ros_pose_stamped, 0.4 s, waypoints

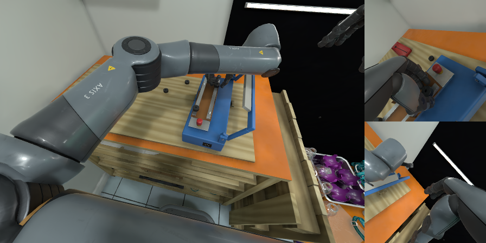R 522 -304 320, 0 0 -100, 97 26 0, 96, tips 17 -13 122, 29 106 123, 6 107 125, -18 107 121. L 632 -40 111, 0 0 -100, -37 -93 0, 27, tips 17 -25 123, 26 -69 124, 6 -69 125, -13 -40 66. Base. Camera 123 13 483, 59 12 -80, 19 -98 0
right_pose: {position: {x: 0.5223, y: -0.3040, z: 0.3199}, orientation: {x: -0.609, y: -0.793, z: 0.002, w: 0.000}}
right_gripper: {position: 0.0960}
right_thumb: {thumb_x: 0.0169, thumb_y: -0.0128, thumb_z: 0.1219}
right_index: {index_x: 0.0291, index_y: 0.1060, index_z: 0.1235}
right_middle: {middle_x: 0.0056, middle_y: 0.1070, middle_z: 0.1246}
right_ring: {ring_x: -0.0180, ring_y: 0.1069, ring_z: 0.1211}
left_pose: {position: {x: 0.6317, y: -0.0402, z: 0.1114}, orientation: {x: -0.982, y: 0.191, z: 0.000, w: 0.000}}
left_gripper: {position: 0.0269}
left_thumb: {thumb_x: 0.0170, thumb_y: -0.0254, thumb_z: 0.1232}
left_index: {index_x: 0.0255, index_y: -0.0688, index_z: 0.1244}
left_middle: {middle_x: 0.0056, middle_y: -0.0688, middle_z: 0.1247}
left_ring: {ring_x: -0.0131, ring_y: -0.0402, ring_z: 0.0663}
base: {forward: 0.0000, left: 0.0000, turn_left: 0.000}

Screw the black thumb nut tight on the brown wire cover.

right_pose: {position: {x: 0.5223, y: -0.3034, z: 0.3201}, orientation: {x: -0.609, y: -0.793, z: 0.002, w: 0.000}}
right_thumb: {thumb_x: 0.0168, thumb_y: -0.0127, thumb_z: 0.1219}
right_index: {index_x: 0.0291, index_y: 0.1059, index_z: 0.1235}
right_ring: {ring_x: -0.0180, ring_y: 0.1068, ring_z: 0.1211}
left_pose: {position: {x: 0.6318, y: -0.0397, z: 0.1115}, orientation: {x: -0.981, y: 0.193, z: 0.001, w: 0.000}}
left_gripper: {position: 0.0237}
left_thumb: {thumb_x: 0.0170, thumb_y: -0.0274, thumb_z: 0.1232}
left_index: {index_x: 0.0255, index_y: -0.0668, index_z: 0.1244}
left_middle: {middle_x: 0.0056, middle_y: -0.0648, middle_z: 0.1247}
left_ring: {ring_x: -0.0133, ring_y: -0.0402, ring_z: 0.0664}
